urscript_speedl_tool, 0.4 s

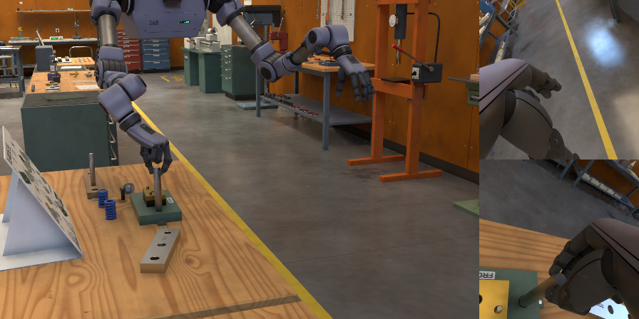R -237 423 1564, 2 100 1, 98 -1 -22, 12, tips 15 33 124, 22 60 125, 5 59 125, -12 42 56, -28 39 51. L 364 279 1941, 0 100 0, -48 0 88, 96, tips 15 12 123, 26 -105 124, 5 -106 125, -16 -106 122, -40 -102 103. Base. Camera 571, 0 25 97, 100 1 0

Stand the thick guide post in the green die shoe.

speedl(in_tool([0.001, 0.000, 0.029, 0.00, 0.00, 0.00]), a=5) # right
rq_move(255) # right
set_thumb([0.000, 0.000, 0.000]) # right
set_index([0.000, 0.000, 0.000]) # right
set_middle([0.000, 0.000, 0.000]) # right
set_ring([0.000, 0.000, 0.000]) # right
set_little([0.000, 0.000, 0.000]) # right
speedl(in_tool([0.000, 0.000, 0.000, 0.00, 0.00, 0.00]), a=5) # left
rq_move(0) # left
set_thumb([0.000, 0.000, 0.000]) # left
set_index([0.000, 0.000, 0.000]) # left
set_middle([0.000, 0.000, 0.000]) # left
set_ring([0.000, 0.000, 0.000]) # left
set_little([0.000, 0.000, 0.000]) # left
set_base([0.000, 0.000, 0.000])
